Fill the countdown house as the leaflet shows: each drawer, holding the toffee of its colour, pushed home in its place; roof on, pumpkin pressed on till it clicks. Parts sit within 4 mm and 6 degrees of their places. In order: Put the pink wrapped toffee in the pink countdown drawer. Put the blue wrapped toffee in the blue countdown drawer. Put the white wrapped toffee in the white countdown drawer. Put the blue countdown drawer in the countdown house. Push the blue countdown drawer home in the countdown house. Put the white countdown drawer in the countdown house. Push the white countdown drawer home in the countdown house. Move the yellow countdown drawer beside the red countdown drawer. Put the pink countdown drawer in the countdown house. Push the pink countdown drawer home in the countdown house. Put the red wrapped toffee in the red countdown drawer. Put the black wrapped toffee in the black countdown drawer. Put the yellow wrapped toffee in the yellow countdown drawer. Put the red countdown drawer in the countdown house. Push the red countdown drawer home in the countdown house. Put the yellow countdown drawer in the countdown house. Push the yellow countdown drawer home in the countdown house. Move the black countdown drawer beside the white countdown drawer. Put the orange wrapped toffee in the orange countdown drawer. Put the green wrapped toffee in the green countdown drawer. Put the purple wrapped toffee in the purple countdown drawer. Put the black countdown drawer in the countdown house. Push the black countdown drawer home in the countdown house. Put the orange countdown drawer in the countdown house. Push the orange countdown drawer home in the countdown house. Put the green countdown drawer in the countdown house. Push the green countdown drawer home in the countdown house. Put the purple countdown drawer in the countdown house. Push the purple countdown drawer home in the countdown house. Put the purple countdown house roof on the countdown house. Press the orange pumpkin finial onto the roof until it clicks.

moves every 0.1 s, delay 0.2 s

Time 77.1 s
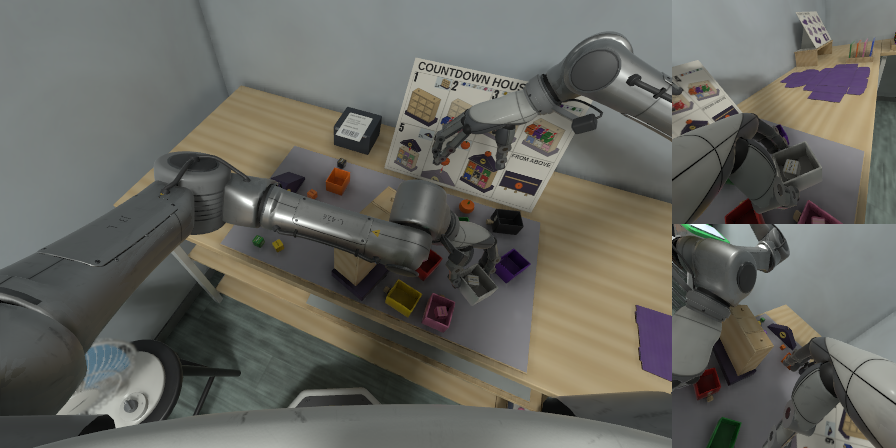C556 R568613364500600500403500523104t509490633i525612635m506613635r489613631e641568288 L566642317518593468411501454045t513480634i526420635m507420635r489455561e448590325 E498555

L459464525500496501500t501476495e460468508
L459465525500496500500t501476495e461465506
L457468526499496500500t501476495e462465503
L456473527499496501500t501476495
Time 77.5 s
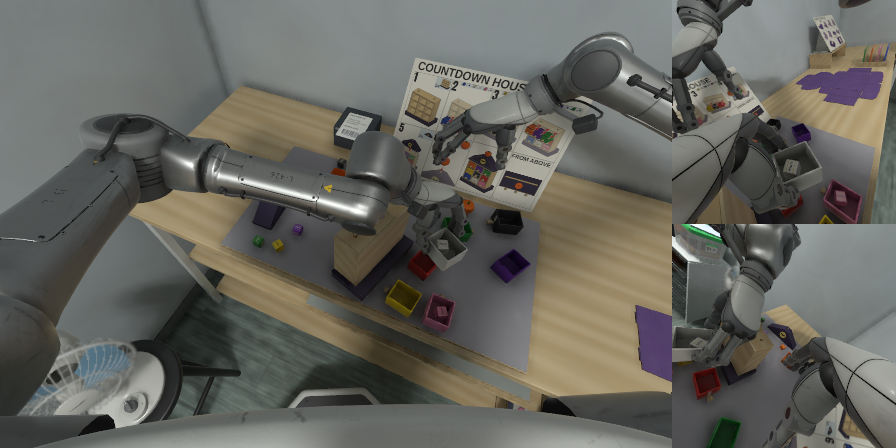C556 R569613364500600500403500523104t509490633i525612635m506613635r489613631e641568288 L549627329520593469415501448045t513480634i526420635m507420635r489453560e430577330 E498555

L454481529500495501500t501476495
L452487531500495500500t501476495
L450495531499495500500t501476495
L451501530500495500500t501476495
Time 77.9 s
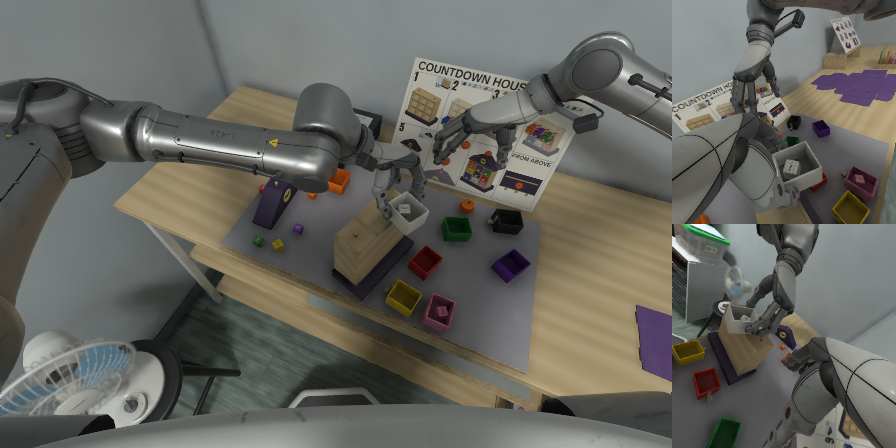C556 R569612364500600500403500523104t509490633i525612635m506613635r489613631e642568288 L530616342522593470419501442045t513480634i526420635m507420635r489453560e412564329 E498555

L454510529500495501500t501476495
L460521525500495501500t501476495
L471534517500497500500t501476495e490512492
L481546511500498500500t501476495e497521494
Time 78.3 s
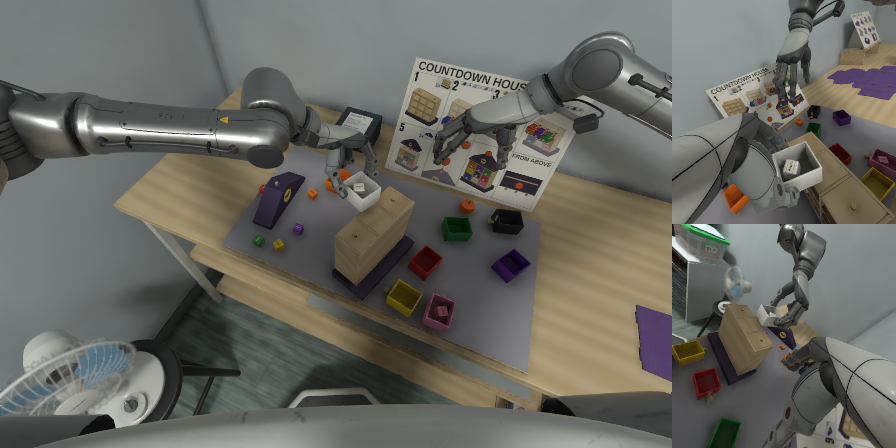C556 R569612364500600500403500523104t509490633i525612635m506613635r489613631e642568288 L510619355524593472423500436045t513480634i526420635m507420635r489453560e396560323 E498555

L489553506t501476495
L495555501t501476495
L500548497500500500500t501476495
L503539494499499499500t501476495
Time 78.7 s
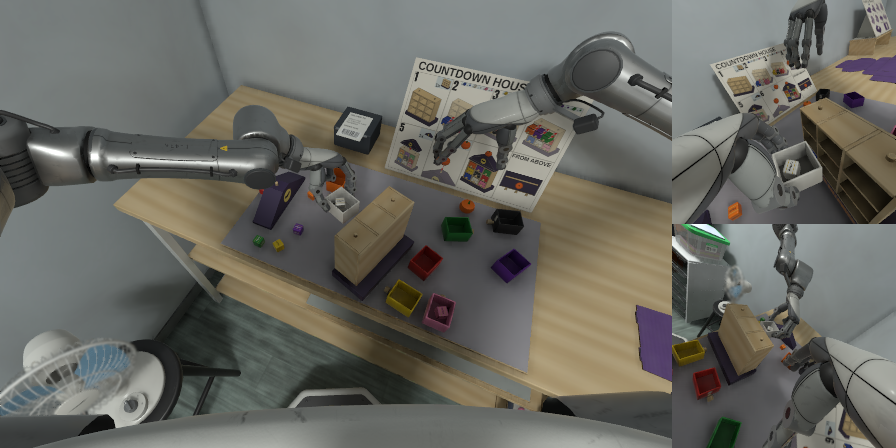C556 R569612364500600500403500523104t509490633i525612635m506613635r489613631e642568288 L502640360525593471425500434045t513480634i526420635m507420635r489453560e393569320 E498555

L505526494497499496500t501476495
L505515494495500495500t500476495
L502507496496500495500t500476495
L501503498497499496500t500476495
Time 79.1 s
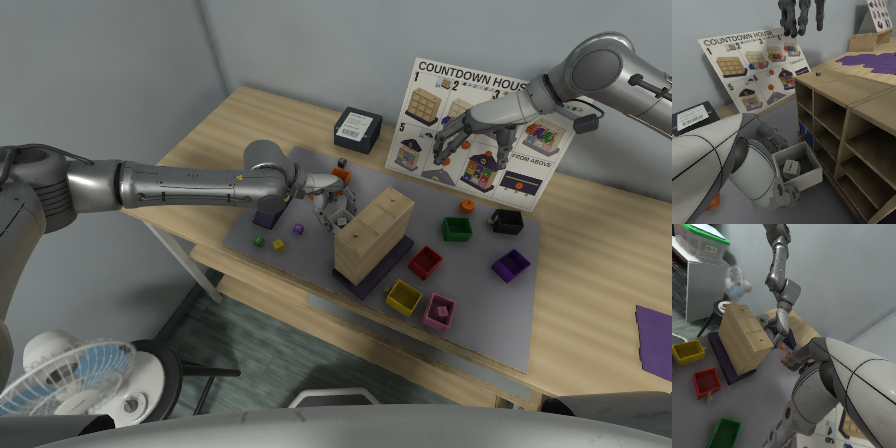C556 R569612364500600500403500523104t509490633i525612635m506613635r489613631e642568288 L504655358528590468425500434045t513480634i526420635m507420635r489453560e397580318 E498555

Lt500476495e504496504
L499500498499500499500t500476495
Lt500476495
Lt500476495
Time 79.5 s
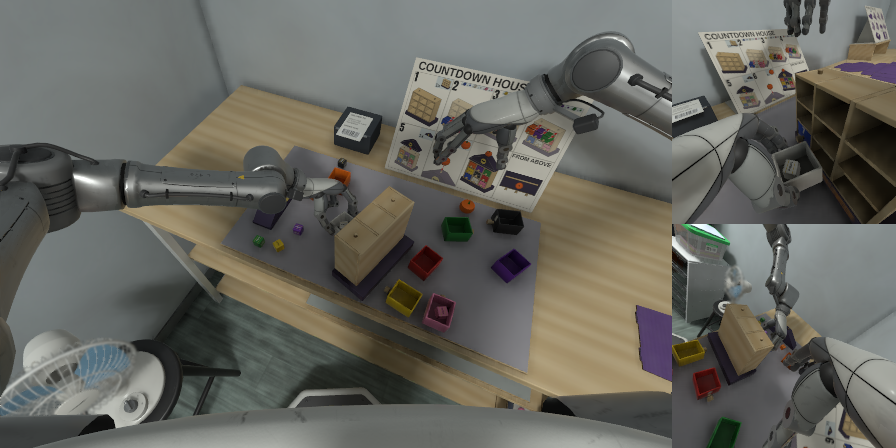C556 R569612364500600500403500523104t509490633i525612635m506613635r489613631e642568288 L505657358532588464425500433045t513480634i526420635m507420635r489453560e398580318 E498555

Lt500476495
Lt500476495
L500499499t500476495
L503499497499500500500t500476495
L506500496498500499500t500476495
L506500495t500476495
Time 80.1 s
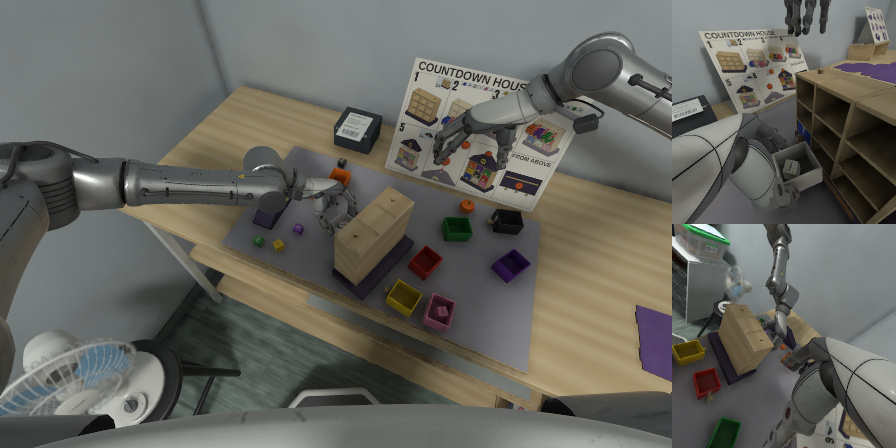C556 R569612364500600500403500523104t509490633i525612635m506613635r489613631e642568288 L505657358533587464425500433045t513480634i526420635m507420635r489453560e398580319 E498555

L504500495t500476495
L502502497t500476495
L502504499t500476495
L502502498501500501500t500476495
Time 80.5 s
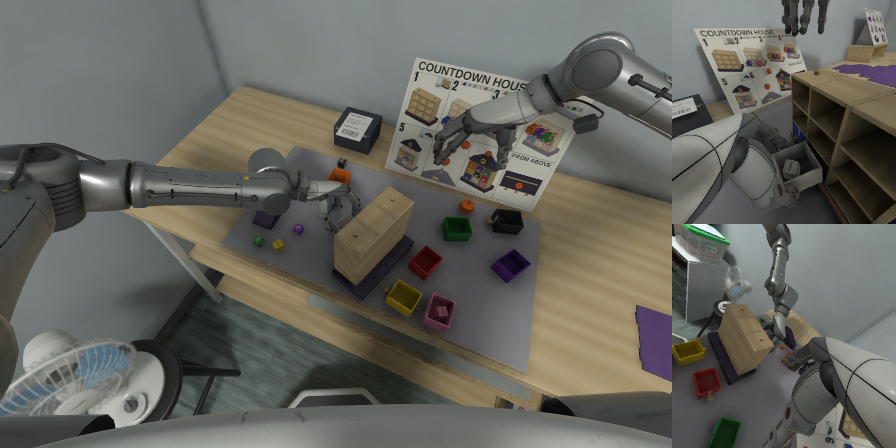C556 R569612364500600500403500523104t509490633i525612635m506613635r489613631e642568288 L508658356533586462425500433045t513480634i526420635m507420635r489453560e400581319 E498555

L503498495502500502500t500476495
L504497493503499503500t500476495
L504496492504497504500t500476495i498512498
L504495491505496504500t500476495
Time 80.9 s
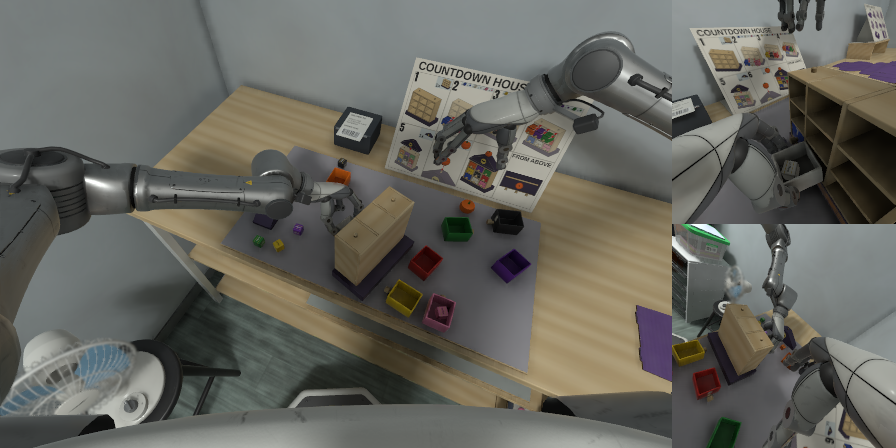C556 R569612364500600500403500523104t509490633i525612635m506613635r489613631e642568288 L509658356532587463425499434045t513481634i526420635m507420635r489453560e400582319 E498555

L504496491505496504500t500476495
L505497491504496503500t500476495
L505497491503496502500t500476495
L502498494502498502500t499476495
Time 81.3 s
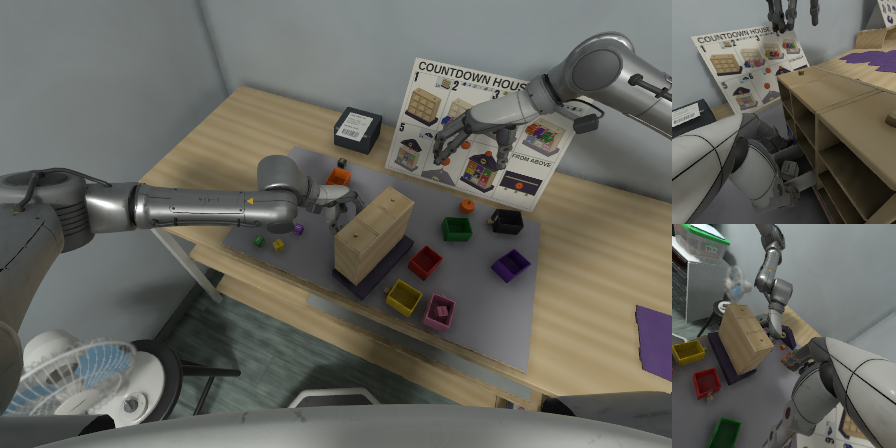C556 R569612364500600500403500523104t509490633i525612635m506613635r489613631e642568288 L511657353528592472429499429045t513481634i526420636m507420635r489453560e399589315 E498555

Lt499476495
Lt499476495
Lt499476495
Lt499476495
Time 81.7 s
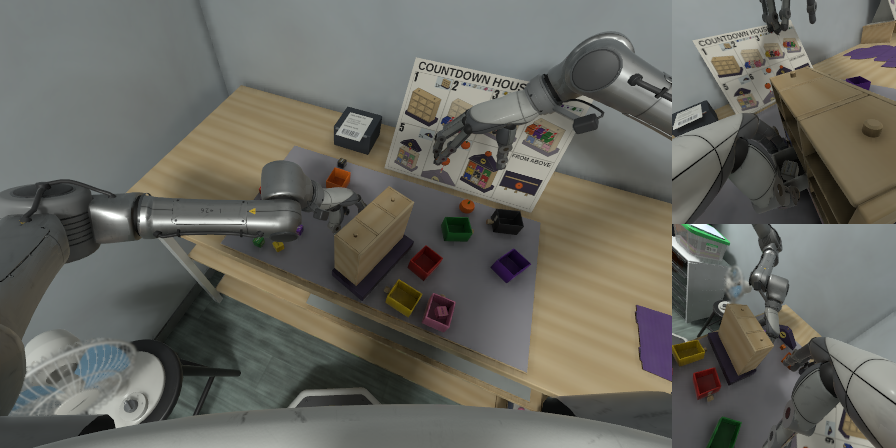C556 R569612364500600500403500523104t509490633i525612635m506613635r489613631e642568288 L512657351526593475431499427045t513481634i526420636m507420635r489453560e399593313 E498555

Lt499476495
Lt499488498i499506499m500505499
Lt500501500i500501500m500501500
L500500499i500499500m500499500
hold
Lt500499500i500498500m500499500
Lt500501500m500499500
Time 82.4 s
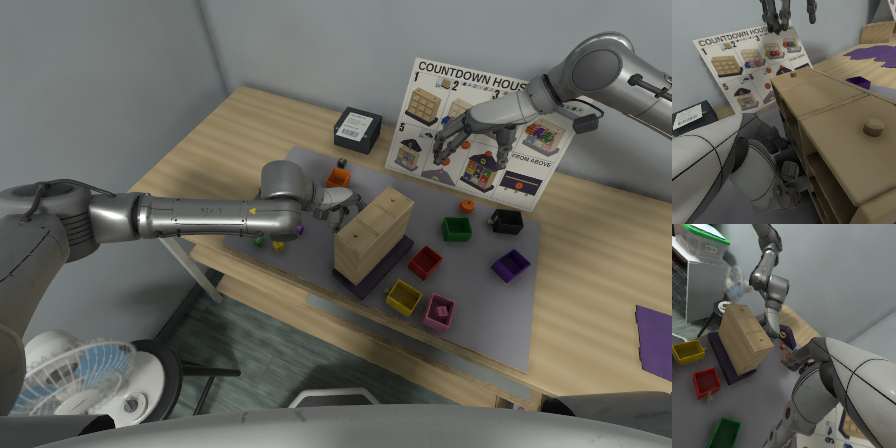C556 R569612364500600500403500523104t509490633i525612635m506613635r489613631e642568288 L512657351526593474431499427048t513483634i526419636m507419635r489453560e400593313 E498555

L495499503500501499500t499504500i500495500m500495500
L489498509499501498500t499506500i500493500m500492500r500502505
L482497515498502498500t499504500i500494500m500494500e494475510
L477497519497503497500t500501500r500501506
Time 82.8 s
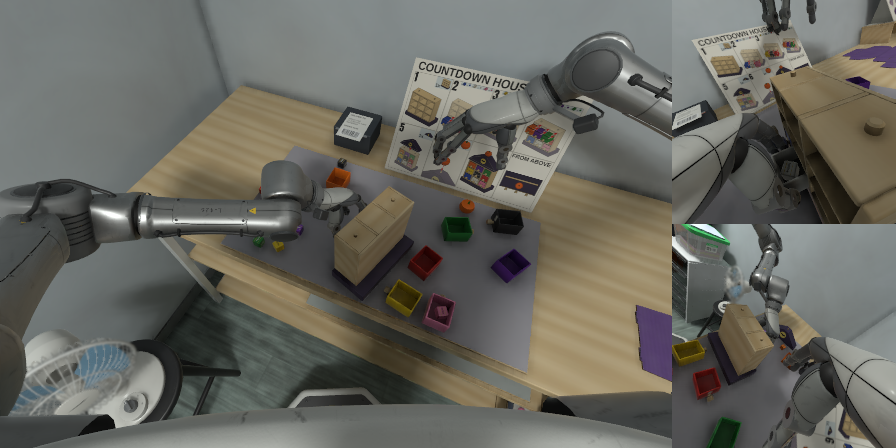C556 R569612364500600500403500523104t509490633i525612635m506613635r489613631e642568288 L511657352527593474431500428051t513484634i526417636m507417635r489453560e399592313 E498555

L474496516497502497500r500501506
L475496505498502498500r500501505
L480497494r500502504
L489498485
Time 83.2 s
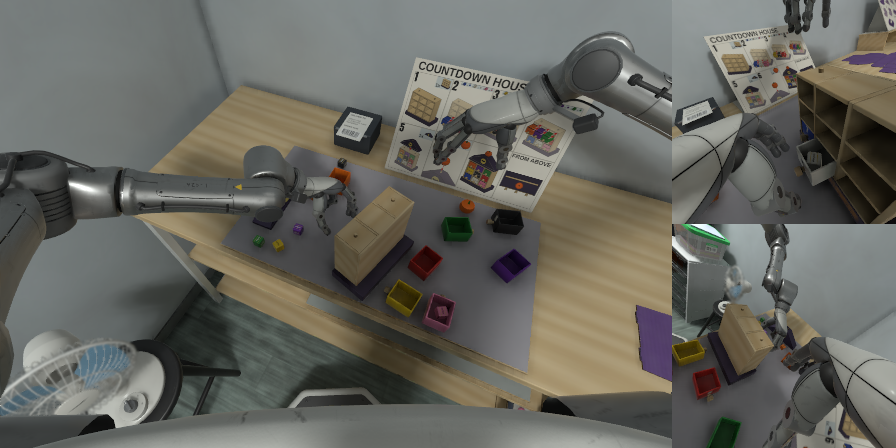C556 R569612364500600500403500523104t509490633i525612635m506613635r489613631e642568288 L502656359529591470428500430060t512488634i526411636m507411635r489455567e395581317 E498555

L499500482
L506499485r500500501
L510500487
L511500488
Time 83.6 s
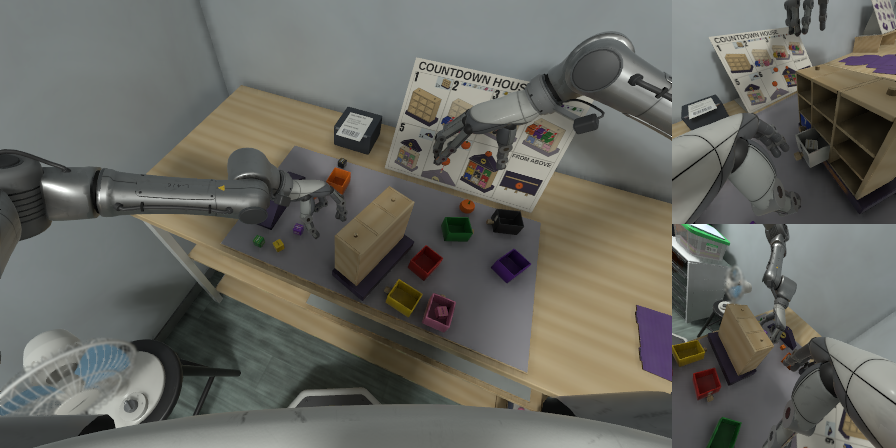C556 R569612364500600500403500523104t509490633i525612635m506613635r489613631e642568288 L498655355530590469428500431060t512487634i526411636m507411635r489457571e390580314 E498555

L511499488
L512499487
L512499487
L509499489
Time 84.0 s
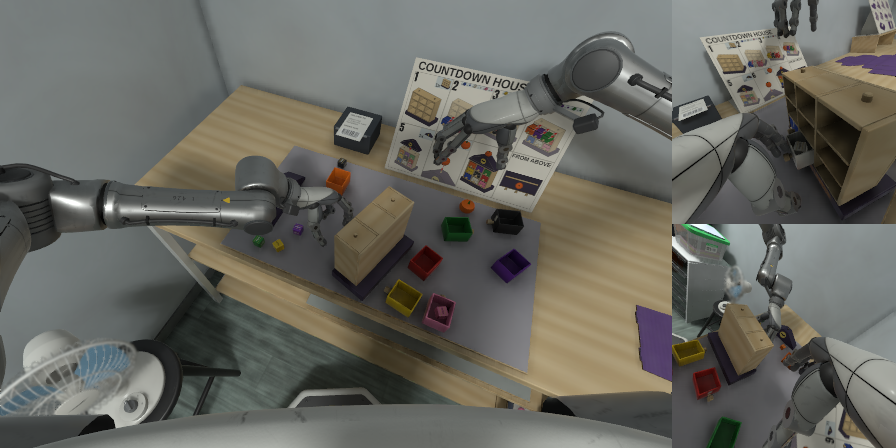C556 R569612364500600500403500523104t509490633i525612635m506613635r489613631e642568288 L502655350529590469428500431060t512487634i526411636m507411635r489457572e391584312 E498555

L506499492
L504500495
L502500497
L500499498
